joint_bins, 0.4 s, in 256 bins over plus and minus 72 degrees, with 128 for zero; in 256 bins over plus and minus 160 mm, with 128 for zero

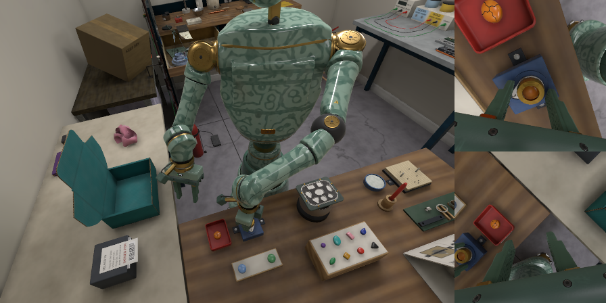R joints 29 23 -12 117 133 161 -38, 467 -276 154, 30 -5 -95, -21 -98 -2, 49. L joints 75 -11 -94 46 -130 92 105, 493 -74 47, -2 -1 -100, -95 30 1, 49. Torso joints 405. Base. Camera 815 -60 769, -66 -12 -74, -9 99 -8

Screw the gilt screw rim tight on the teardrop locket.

128 128 128 128 128 128 128 114 128 128 129 128 128 128 134 69 128 128 128 128
